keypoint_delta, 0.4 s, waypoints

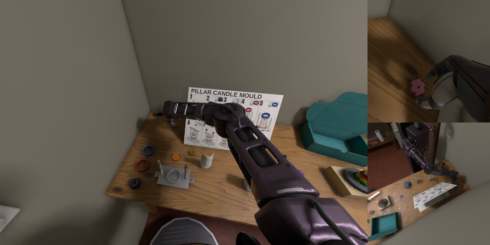R -61 523 510, 0 100 0, 11 0 99, 26, tips 13 12 104, 13 66 105, 6 36 62, -8 34 55, -18 33 50. Base. Camera 571, 0 72 69, 100 0 0

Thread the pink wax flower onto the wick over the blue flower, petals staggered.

R500532510495500496504500503t500500500i500500500m500500500r500500499l500500500 B500500500
